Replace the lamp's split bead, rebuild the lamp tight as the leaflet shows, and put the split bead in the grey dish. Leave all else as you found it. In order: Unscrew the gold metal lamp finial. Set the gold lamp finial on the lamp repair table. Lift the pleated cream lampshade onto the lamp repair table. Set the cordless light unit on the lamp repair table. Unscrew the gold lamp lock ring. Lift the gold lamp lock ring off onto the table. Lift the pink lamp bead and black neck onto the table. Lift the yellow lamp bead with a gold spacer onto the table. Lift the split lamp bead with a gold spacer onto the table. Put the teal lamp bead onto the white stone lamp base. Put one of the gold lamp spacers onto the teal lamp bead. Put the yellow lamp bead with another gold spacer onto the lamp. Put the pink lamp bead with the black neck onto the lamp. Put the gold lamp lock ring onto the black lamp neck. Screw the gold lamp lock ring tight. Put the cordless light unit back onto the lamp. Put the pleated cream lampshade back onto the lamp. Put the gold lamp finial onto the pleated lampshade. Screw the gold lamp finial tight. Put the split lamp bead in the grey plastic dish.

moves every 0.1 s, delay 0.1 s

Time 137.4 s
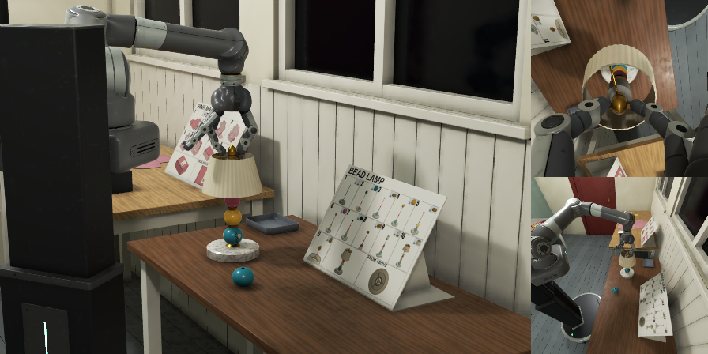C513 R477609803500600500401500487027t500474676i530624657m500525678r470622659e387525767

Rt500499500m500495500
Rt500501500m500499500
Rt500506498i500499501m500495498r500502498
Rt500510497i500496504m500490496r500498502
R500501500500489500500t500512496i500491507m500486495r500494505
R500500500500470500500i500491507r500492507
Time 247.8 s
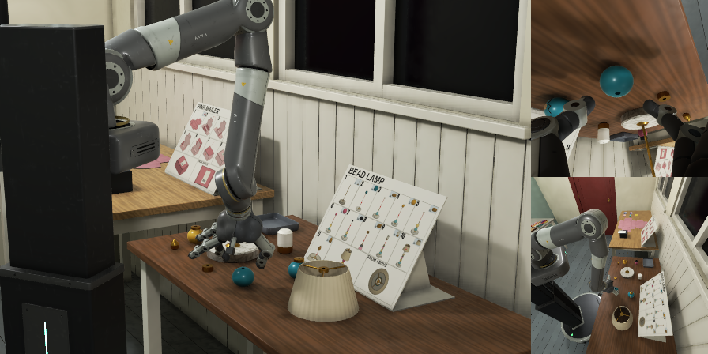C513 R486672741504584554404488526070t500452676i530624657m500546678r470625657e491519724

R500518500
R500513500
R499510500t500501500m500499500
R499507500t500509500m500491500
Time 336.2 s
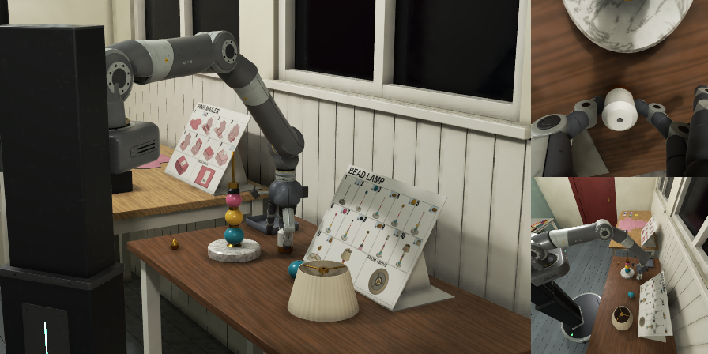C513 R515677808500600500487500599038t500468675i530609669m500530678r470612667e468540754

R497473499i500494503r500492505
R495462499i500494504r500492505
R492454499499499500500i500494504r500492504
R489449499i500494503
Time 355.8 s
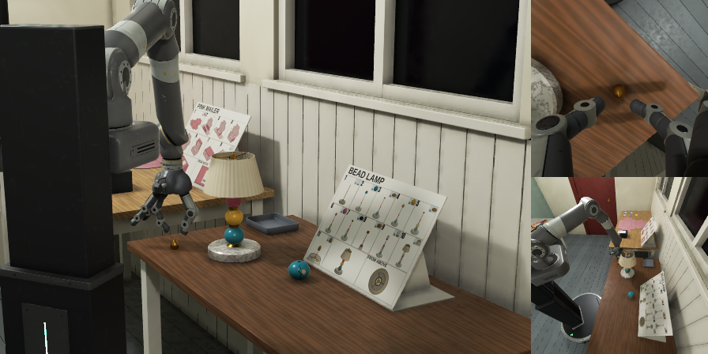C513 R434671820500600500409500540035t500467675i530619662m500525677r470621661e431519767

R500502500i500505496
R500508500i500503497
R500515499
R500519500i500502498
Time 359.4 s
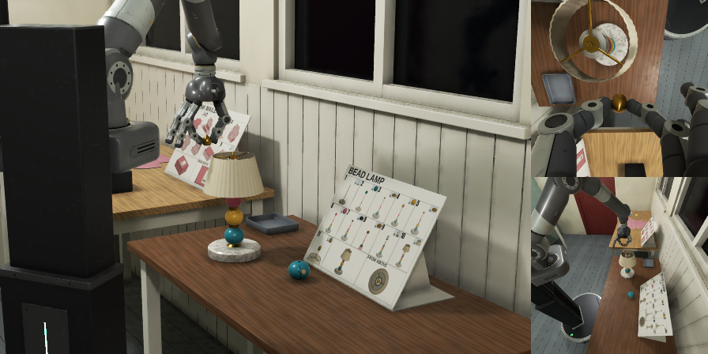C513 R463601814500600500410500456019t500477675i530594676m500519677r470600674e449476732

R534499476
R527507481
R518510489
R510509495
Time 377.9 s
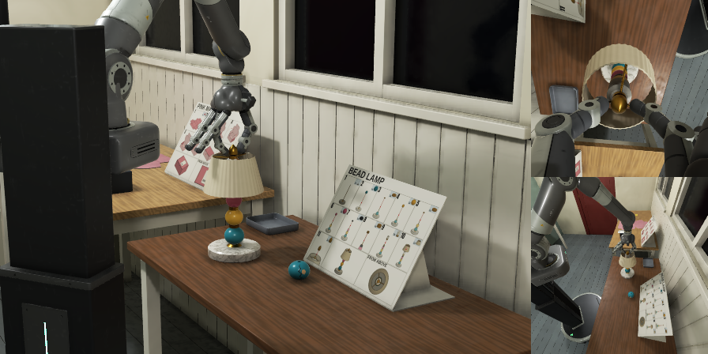C513 R478609804500600500417500444028t500473676i530625657m500524678r470621660e447477734

Rt500503500m500495500
Rt500502499m500499499
Rt500505498i500498502m500494498r500502498
R500500499500502500500t500509496i500494505m500488495r500499501
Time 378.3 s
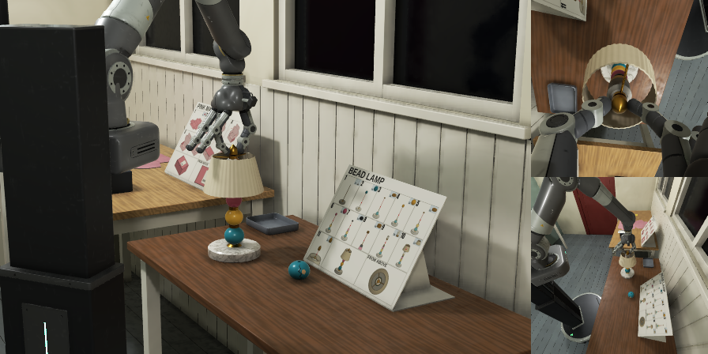C513 R478609804500600500418500443022t500476676i530625657m500522678r470621661e447477733

R500500499500515500500t500511496i500493506m500485495r500495504
R500500500500532500500i500492506r500493506e487499507
R499500500500544500500i500492506r500492506
R499500500499551500500i500492506r500493505
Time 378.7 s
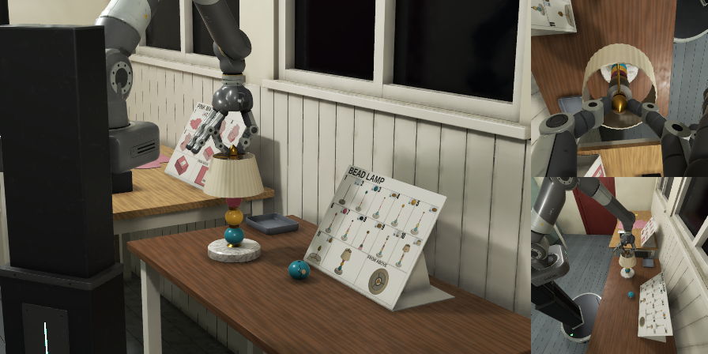C513 R478609804500600500403500474019t500478676i530617664m500520678r470615665e445477735

R500500499499553500500i500492505r500495503
R500500499500553500500i500492505
R499500499500553500500i500492505r500501499
R500500499500553500500i500492505e480503510
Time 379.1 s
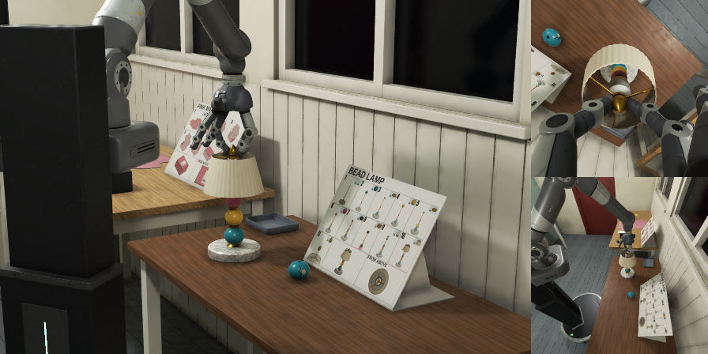C513 R478609804500600500416500554019t500478676i530607670m500520678r470604673e438477739

R500500500500553500500i500492504m500486495
R499500500499552500500
R500500500499553500500
R500500499500553500500i500496502
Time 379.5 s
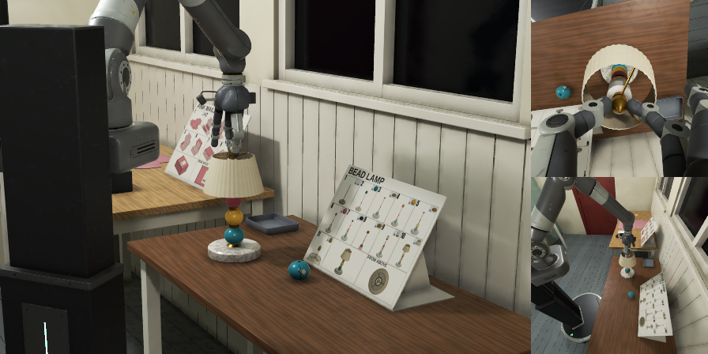C513 R478609804500600500493500600019t500478676i530598675m500520678r470603673e428479744

R499500499500553499500
R500500499500553500500e479508512
R500500500500553500500
R500500500500553500500
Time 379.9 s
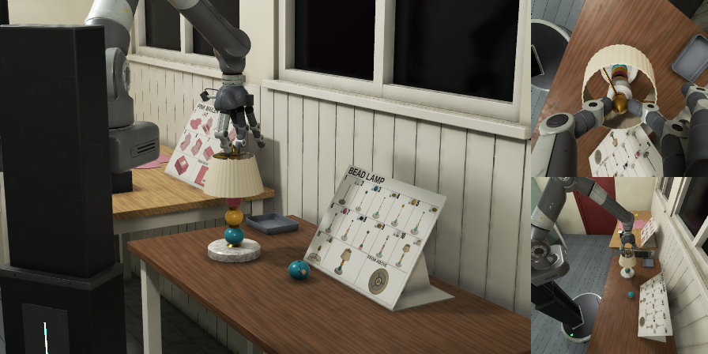C513 R478609804500600500561500579019t500478676i530595676m500521678r470603673e421481747

R500500499500553500500
R500500499500553500500
R500500500500553500500
R500500499500553500500e478518512
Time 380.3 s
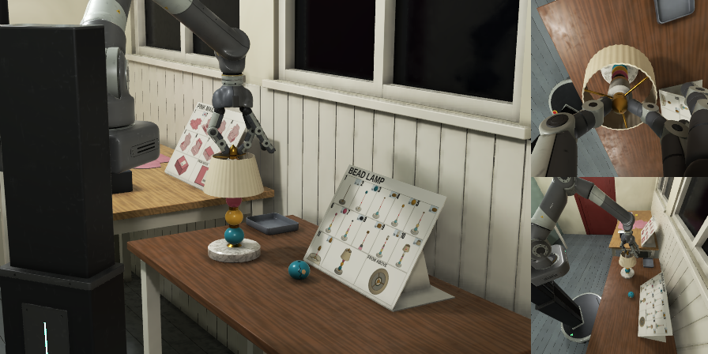C513 R478609804500600500600500497019t500478676i530595676m500520678r470603673e411488753

R500500499499552500500
R500500499499553500500
R500500499500553500500
R500500499500553500500
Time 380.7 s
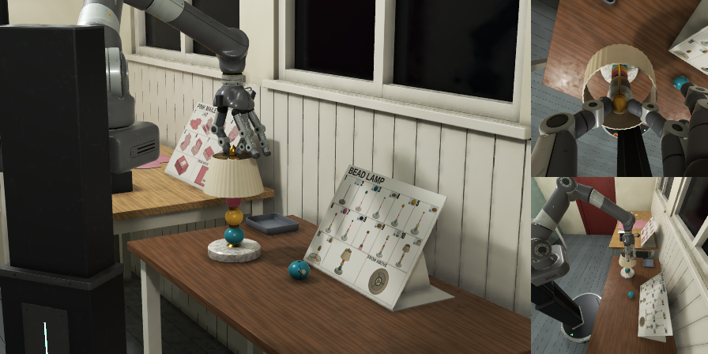C513 R478609804500600500573500431019t500478676i530595677m500520678r470603673e404495757

R500500499500553500500
R500500499500553500500e482525510
R500500499500553500500
R500500500500553500500
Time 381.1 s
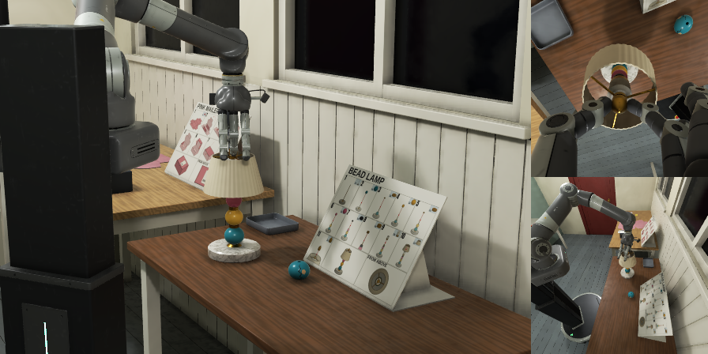C513 R478609804500600500497500400019t500478676i530595677m500520678r470603673e396504762

R500500499500553500500
R500500499499553500500
R500501500499553500500
R500501500500552500500e489530506
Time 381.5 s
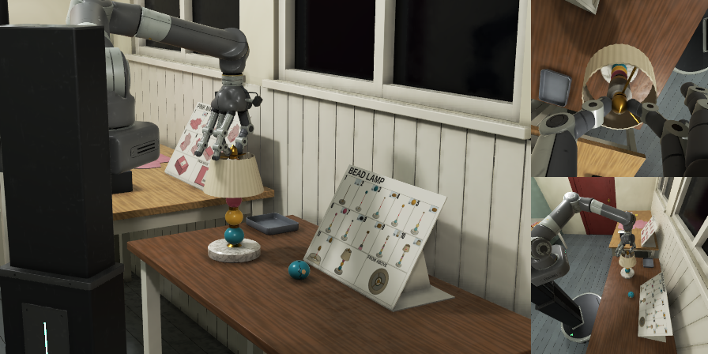C513 R478609804500600500424500435019t500478676i530595677m500520678r470603673e390516765

R500500499500549500500
R500500499500543500500t500508497m500488495
R500501500500528500500t500504499m500495498r500502499
Rt500499500m500501500r500501500
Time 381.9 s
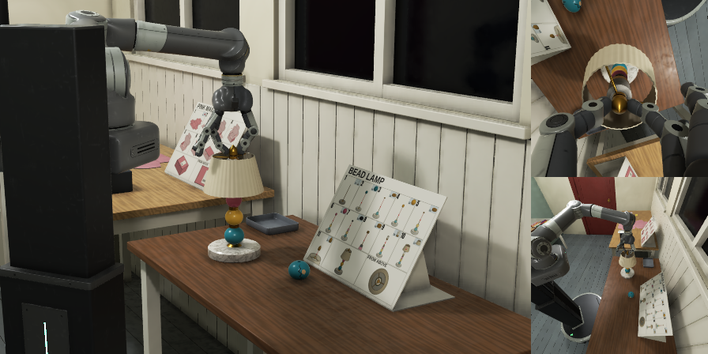C513 R478609804500600500400500499019t500478676i530595677m500520678r470603673e387528768

R500500499500501500500t500498500m500502500
R500500499500500500500t500497500m500503500
Rt500496500m500504500r500499500
R500500500t500495500i500512493m500504500r500509494
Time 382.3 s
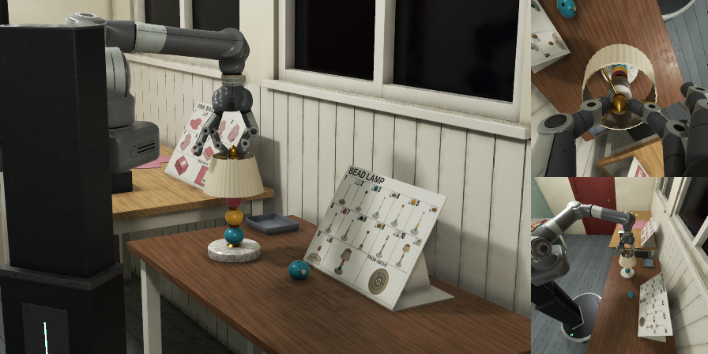C513 R478609804500600500400500504024t500475676i530595677m500523678r470603673e386529768

Rt500497500i500517491r500514491
R500500500500499500500i500520487r500517487
R500500500500485500500i500516489r500510492
R500500500500467500500i500513490r500509493
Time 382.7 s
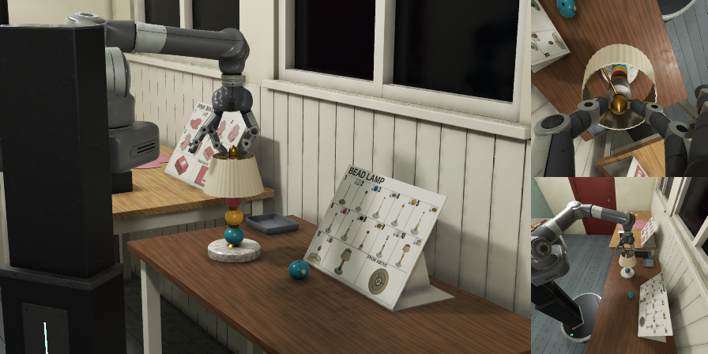C513 R478609804500600500400500499031t500472676i530612667m500526678r470616664e386529768

R500499500500456500500i500509493
R500500500500450500500i500506495r500509492e508476496
R500500500500447500500r500505496
R500500500500447500500r500503497
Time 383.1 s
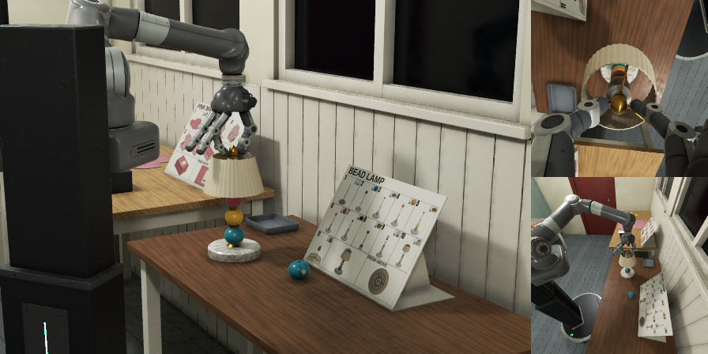C513 R478609804500600500425500434031t500472676i530623658m500526678r470622659e389520766

R500499500500447500500
R500499500500447500500
R500499500500447500500
R500499500500447500500e513479492
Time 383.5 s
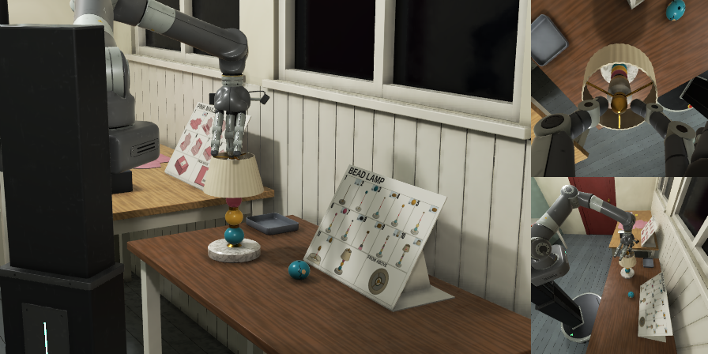C513 R478609804500600500499500400031t500472676i530624657m500526678r470624657e395507763

R500499500500448500500
R500500500500448500500
R500500500500447500500
R500499499500447500500
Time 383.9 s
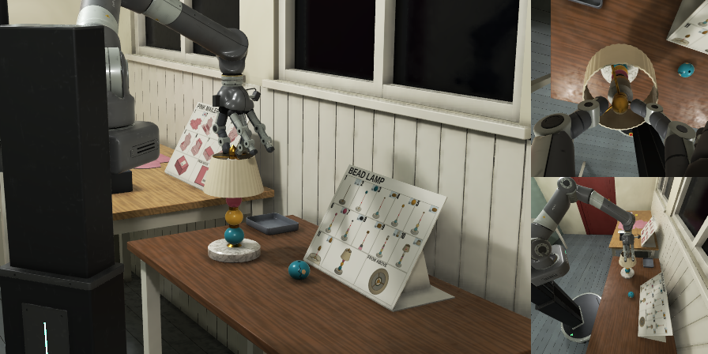C513 R478609804500600500580500440031t500472676i530624657m500526678r470625657e404495758

R500499500500448500500
R500500500500447500500
R500500500500447500500e518486490
R500499500500448500500
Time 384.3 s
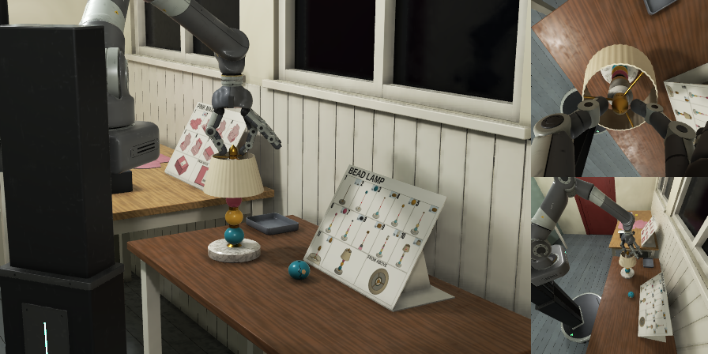C513 R478609804500600500600500508031t500472676i530624657m500526678r470625657e411488754

R500499500500448500500
R500500499500447501500
R500500499500447501500e518491491
R501499500500448500500
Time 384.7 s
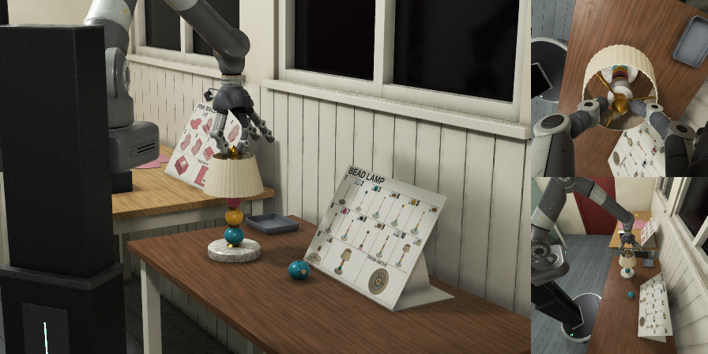C513 R478609804500600500561500580031t500472676i530624657m500526678r470625657e420483749

R499500500500448500500
R500500501500447500500
R501500500500447500500
R500499500500448500500
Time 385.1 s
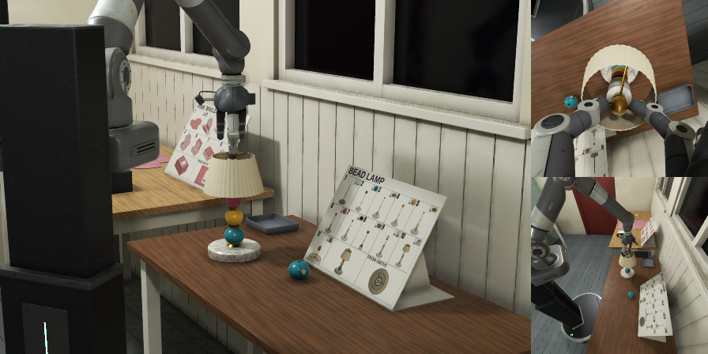C513 R478609804500600500482500598031t500472676i530624657m500526678r470625657e428479744

R500500500500448500500
R500500500500447500500e515498492
R501500500500447500500
R500500500500448500500
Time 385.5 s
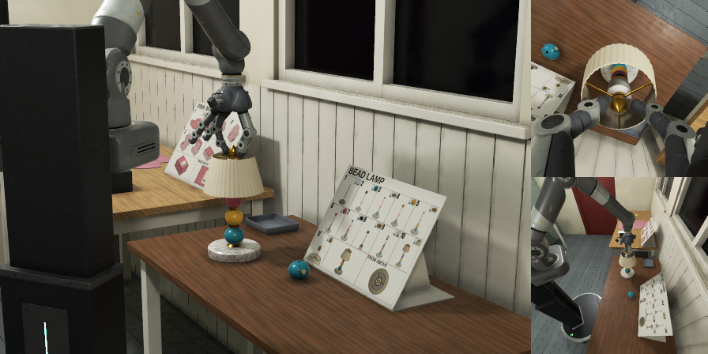C513 R478609804500600500410500544031t500472676i530624657m500526678r470625657e437477739

R500500500500448500500
R500500500500447501500
R500500500500451501500
R500500500500457500500t500503500m500498500e510501495
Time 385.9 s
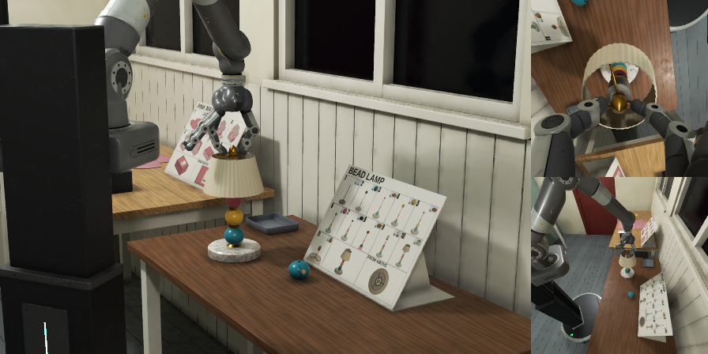C513 R478609804500600500406500465031t500472676i530624657m500526678r470625657e446477735

R499500500500473500500t500505500m500490500
R499500500t500505500
Rt500505500m500495500
Rt500501500
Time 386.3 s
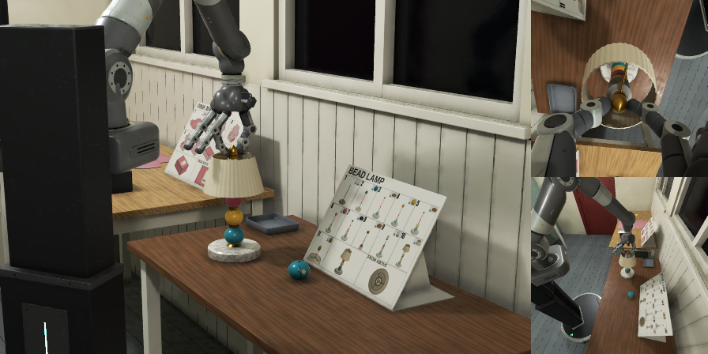C513 R478609804500600500417500444022t500475676i530624657m500520679r470625657e447477734

Rt500504498i500498502m500493497r500498502
Rt500508497i500494505m500487495r500493506
Rt500510496i500493506m500484494
Rt500509497i500492506r500492506
R500499500500507500500i500492506r500492506
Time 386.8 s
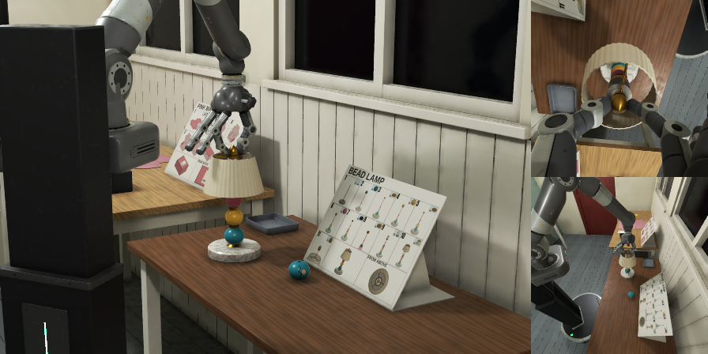C513 R478609804500600500417500444020t500477676i530620661m500520678r470620661e447477734

R500499500500523500500i500492506r500492506
R500500500500539500500i500492505r500492505
R500500500500548500500i500492505r500492505
R500500499500552500500i500492505r500492505
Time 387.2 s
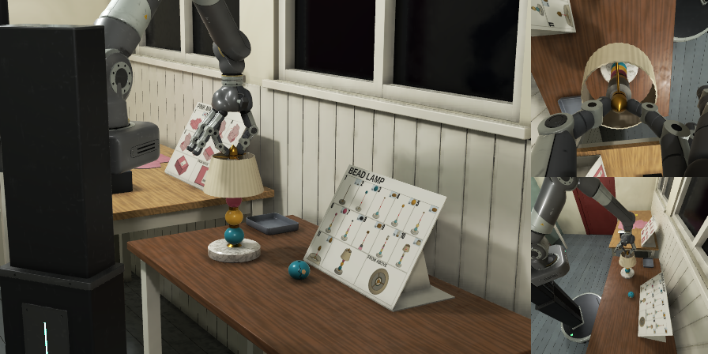C513 R478609804500600500403500475019t500477676i530611668m500519678r470611668e444477736

R500500499499553500500i500492505r500492505
R500500499499553500500i500492505r500492505e480502511
R499500499500553500500
R499500499500553500500
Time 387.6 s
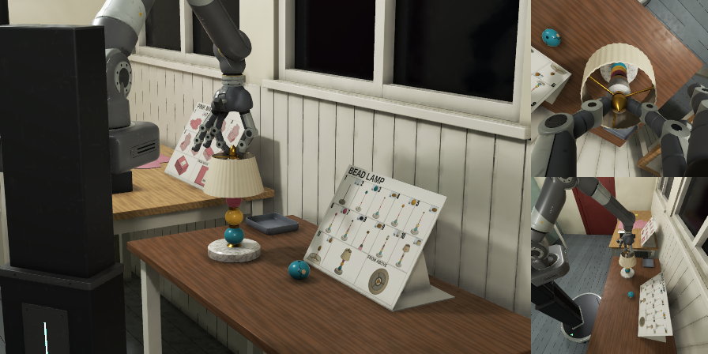C513 R478609804500600500416500554019t500477676i530601674m500519678r470601674e437478740

R499500499500553500500
R498500499500553500500
R498500499499553500500e479506511
R498500500499553500500
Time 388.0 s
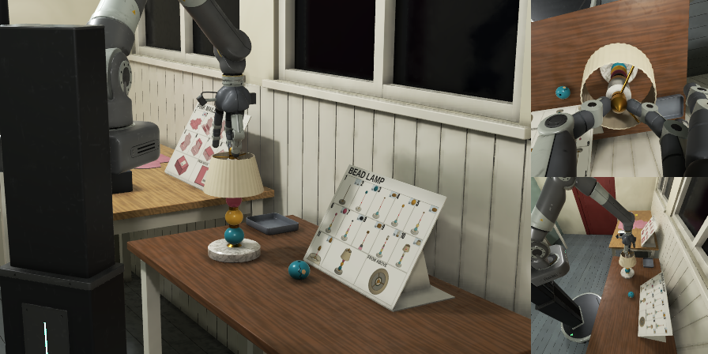C513 R479609804500600500494500600019t500477676i530598675m500519678r470598675e427480745

R498500500500553500500
R498500500500553500500
R498500500500553500500e479510511
R497500501500553500500
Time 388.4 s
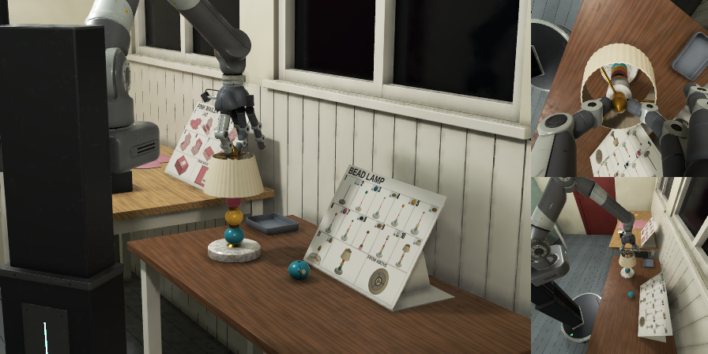C513 R479609804500600500562500578019t500477676i530598675m500519678r470598675e421482748

R497500501500553500500
R498500501500553500500
R498500501500553500500e478516512
R498500502501553500500
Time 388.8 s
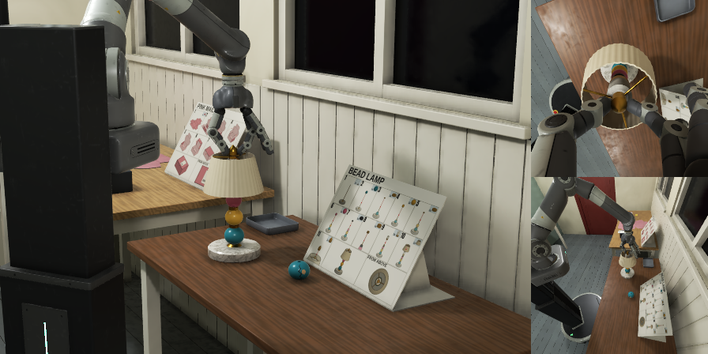C513 R478609803500600499600500496019t500477676i530598675m500519678r470598675e409490755

R499500502501553500500
R499501501500553500500
R499501501500552500500e480523512
R499500502500553500500
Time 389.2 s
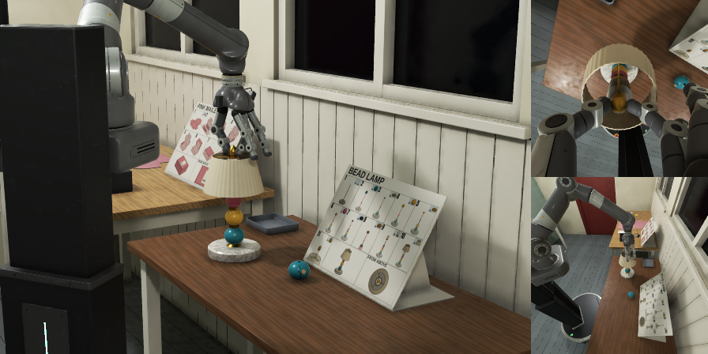C513 R478609803500600500572500430019t500477676i530598675m500520678r470598675e403495758

R500500502500553500500
R500501501500553500500
R500501501500553500500
R501500501500553500500e486529509
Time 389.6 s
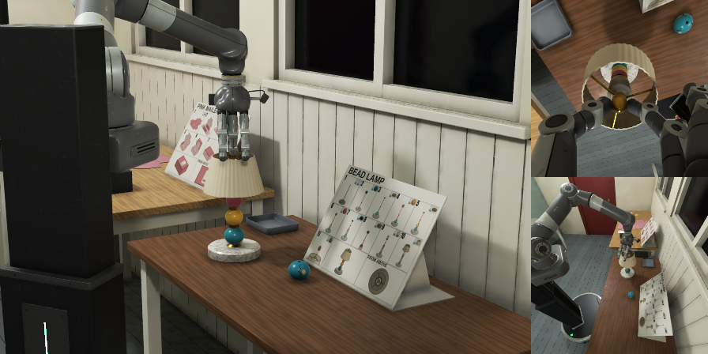C513 R478609804500600500497500400019t500477676i530598675m500520678r470598675e395506763

R501501501500553500500
R500501500500553500500
R500500500500553500500
R501501500500551500500
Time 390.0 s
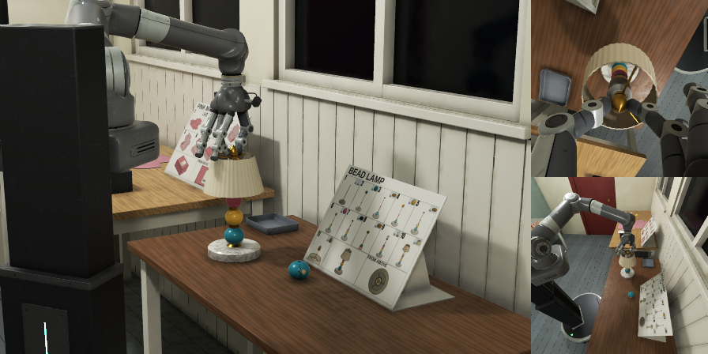C513 R478609804500600500418500443019t500477676i530598675m500519678r470598675e388521767

R502501498499547500500
R501501497500537501500e498523504
R501502497500519501500
R500502497499505500500t500505498m500493497
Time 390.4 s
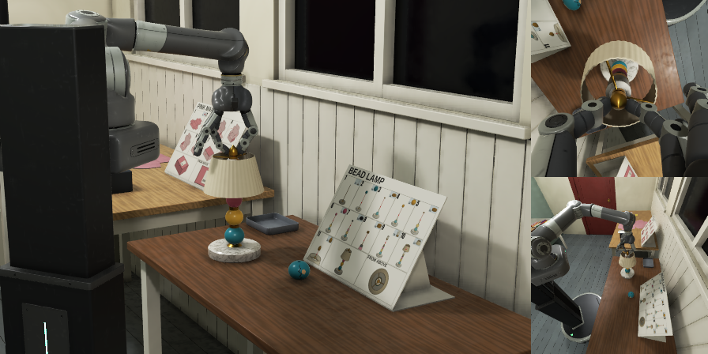C513 R478609805500600501400500499017t500477676i530598675m500518677r470598675e386529768

Rt500501500m500499500
Rt500499500m500502500
Rt500498500m500503500
Rt500497500m500504500
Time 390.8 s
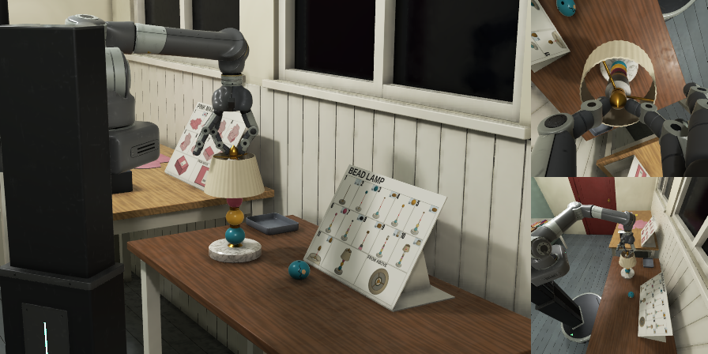C513 R478609805501600500400501504019t500476676i530598675m500518677r470598675e386530768

Rt500495499i500505497m500508500r500505497
Rt500493500i500515491m500509501r500514491
Rt500493500i500520487r500516490
Rt500497500i500519487r500516489
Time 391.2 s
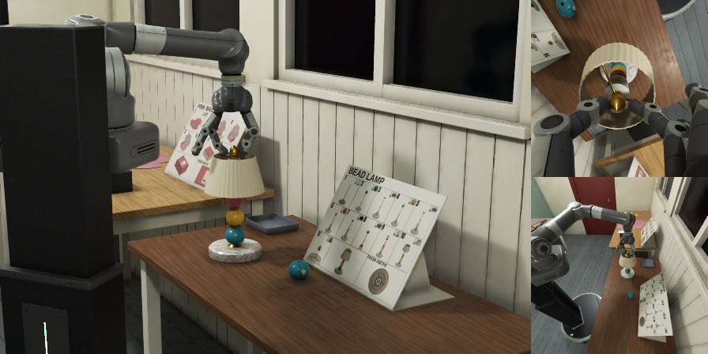C513 R478610804500600500400500504034t500469676i530606671m500526678r470606671e386531768

Ri500513490m500502500r500514489
Rt500501500i500507494r500510492
Ri500503497r500507494
Ri500504496
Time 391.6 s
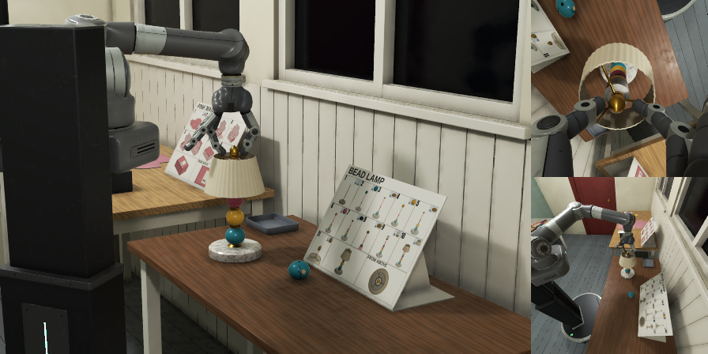C513 R478610804500600500400500504038t500467676i530622660m500529678r470621660e386531768

hold
Rr500501499
R500495499i500503497
R500488499i500503497
R500483500
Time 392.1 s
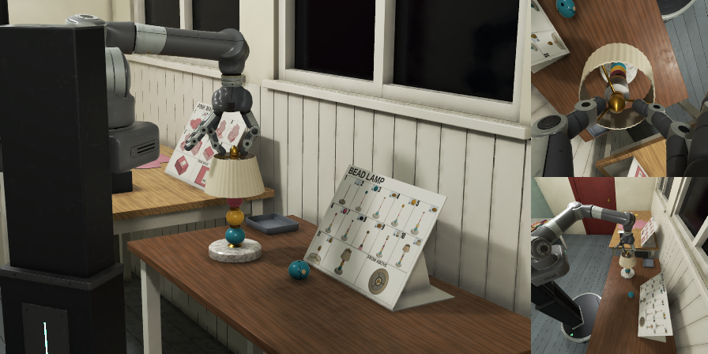C513 R478609804500600500400500504038t500468676i530621660m500529678r470624657e386530768

R500481501500498500500t500497500i500503497m500503500
R501485500500484500500t500489500m500511500
R500491500500466500500t500484500m500516500
R500494499500456500500i500503497
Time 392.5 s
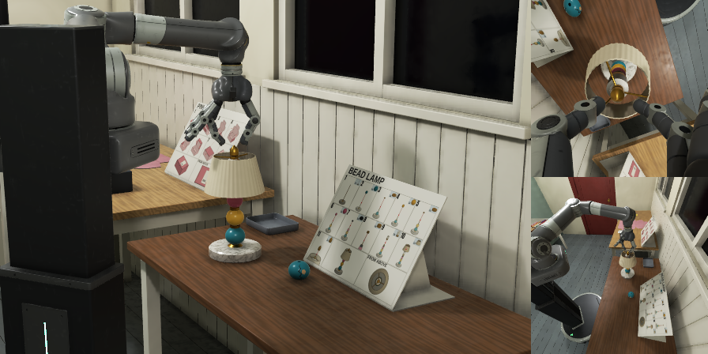C513 R478602804500600500400500493043t500465676i530619662m500532678r470624657e387524767

R500495500500453500500
R500496500500452500500i500503497
R500496500500452500500i500503497
R501496500500452500500i500503497m500501500
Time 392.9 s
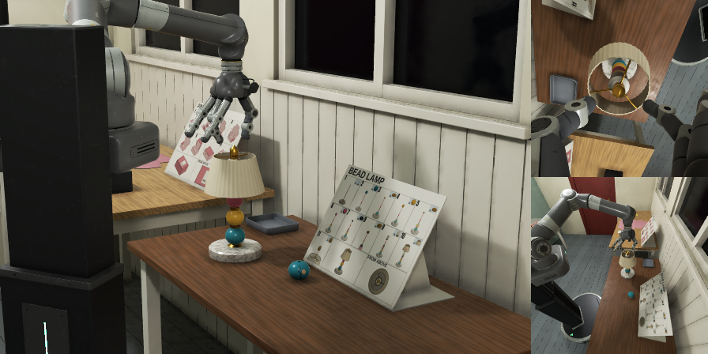C513 R478599804500600500430500429069t500453676i530617663m500545678r470624657e390510763

R500497500500452500500i500504496
R500497500500452500500
R500497500500452500500i500506495e512479490
R500497499500452500500
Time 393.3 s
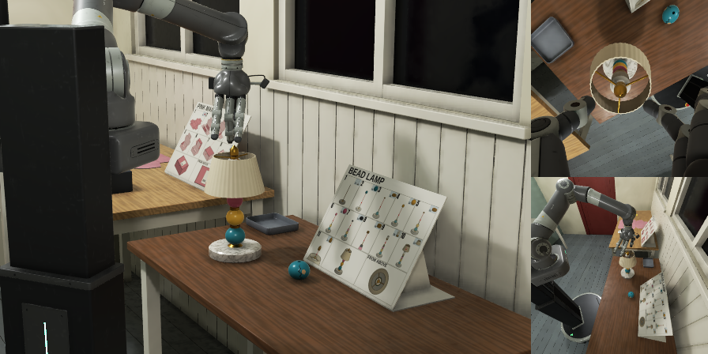C513 R478598804500600500499500400070t500452676i530615665m500546678r470624657e396498758

R500497499500452500500
R500496500500452500500i500505496
R500497500500452500500i500505496
R500497500500452500500i500505496
